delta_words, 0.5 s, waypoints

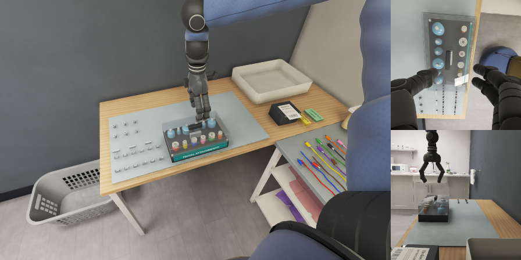R 7 513 596, 1 100 -2, 33 -3 -94, 70, tips 0 -47 176, 15 45 178, -15 46 178. Camera 758, 0 73 68, 100 0 0

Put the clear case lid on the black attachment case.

done
